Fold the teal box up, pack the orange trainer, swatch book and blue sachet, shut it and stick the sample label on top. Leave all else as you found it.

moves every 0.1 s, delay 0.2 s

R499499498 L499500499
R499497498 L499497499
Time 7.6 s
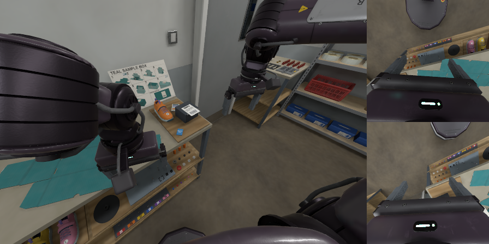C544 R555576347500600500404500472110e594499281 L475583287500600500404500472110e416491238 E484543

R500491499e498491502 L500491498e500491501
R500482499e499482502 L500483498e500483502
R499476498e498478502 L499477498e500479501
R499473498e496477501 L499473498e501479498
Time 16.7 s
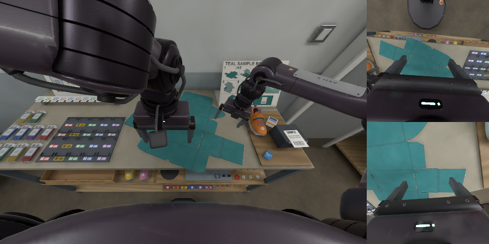C553 R557627348484599506593517466110e613548288 L491579294500600500400500499110e421487262 E500552

hold
hold
R498498498
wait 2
R499499498
hold
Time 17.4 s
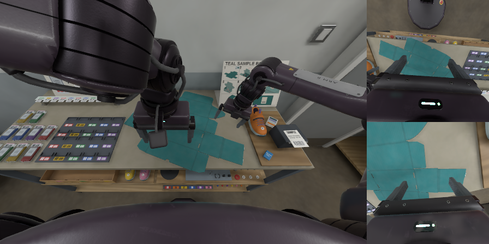C553 R557627348484599506592517466110e614548287 L491579294500600500400500499110e421487262 E500552

R499499499500500500460 L499500500500499500460
R499500499500500500460 L498504503499494500460
R499502499500500500460e498494502 L497510508497486500460
R499503500e498492502 L495517516495475500500
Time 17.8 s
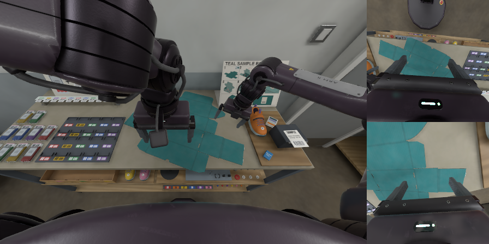C553 R557627348484599506592517466110e614548288 L491580295500600499400500495110e421488264 E500552

R499502501501500500460e499496501 L494523523493467499460
R500503500500500500460 L494527528493462499460
R500502499500500500460 L494528531493459498460
R499502498500500500460 L495528533493459496460
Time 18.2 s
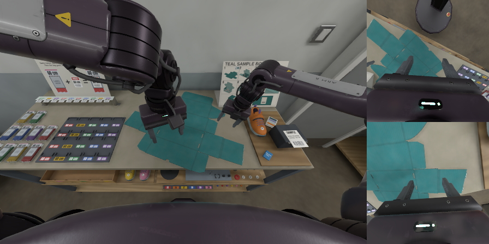C553 R557629348484598506592517466070e613546288 L489590305503599490414498449070e422494275 E500552

R499501498500500500460 L495527536494459495460
R499501499500500500460 L494527541494459494460
R499502499500500500460 L492527546495459493460
R499503499500500500470 L489527550497460493470e484532515
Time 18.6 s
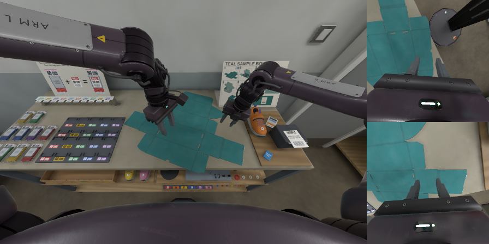C553 R557630348483598506592518466030e613547287 L487603322519597485461493408030e416508287 E500552

R499502499 L486526552498461493500e485531512
R500502499 L482524553500462492500e485531509
R500502499 L477523554501464492500
R499502499 L473521553502466493500
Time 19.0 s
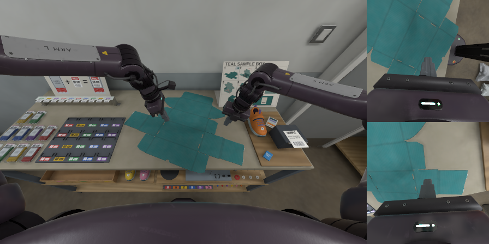C553 R557632348483598506592518466000e613548287 L481616345535594498520490403000e408522292 E500552

R499502499 L470520552502467493500
R500502499 L466518550503469493500
R500502499 L462517548504470495500
R500502499 L460516545505472496500
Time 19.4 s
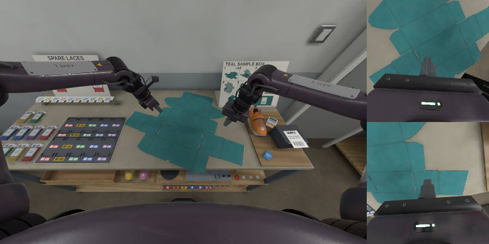C553 R557633348483598506592517466000e613548287 L467626368540590519565487425000e403535293 E500552

R500503499 L463514541505475496500
R500503499 L472510530504481496500
R500502499 L482505520503488498500
L492500510502494499500
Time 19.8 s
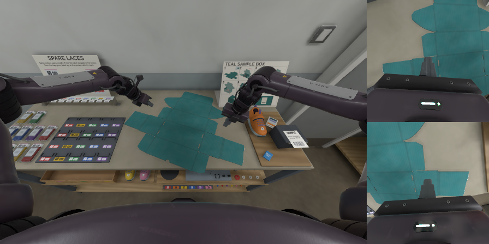C553 R557635349484598506592517466000e613549288 L451634386535586537587485453000e401544293 E500552

hold
hold
hold
hold
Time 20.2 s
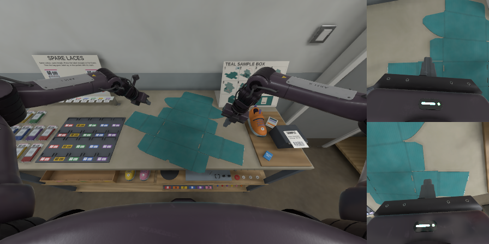C553 R557635349483598506592517466000e613549288 L449634388533585540589485458000e401545294 E500552

hold
R500500499 L500498498
R501500499
L500498498
hold
R500499499
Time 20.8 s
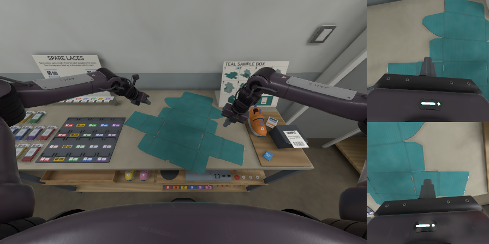C553 R558635349483598506592517466000e613549288 L449634388533585540589485458000e400545293 E500552

hold
R500504500 L500504500
R501512501 L501512501
R502525503 L502525502
R502539505 L503539505499500500500
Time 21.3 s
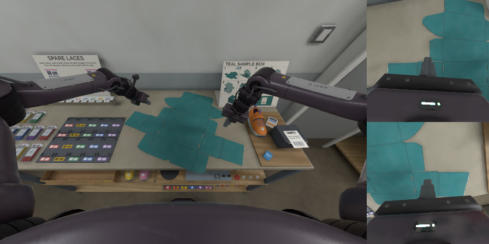C553 R558637349483598506592518466000e613550288 L449635389534585540589485458000e401546294 E500552

R502544505 L503544506
R502539504 L502539504
R502530501 L500530501
R500519499 L500519498
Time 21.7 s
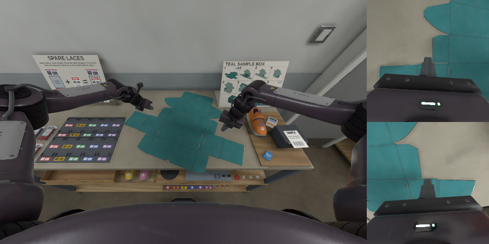C553 R558654351483598505592517466000e609558291 L450652391534586539589484458000e408557299 E500552

R499511498 L500511497
R500507498 L499507498
R500504498 L499504499500500501500
hold
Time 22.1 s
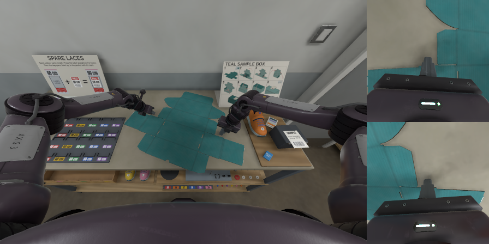C553 R559662352483598506592517466000e608561292 L450661391534585539589484458000e410561300 E500552

hold
hold
R500502499500499500500 L500499496500499500500
R501502499500497500500 L500499492500498500500e498496499
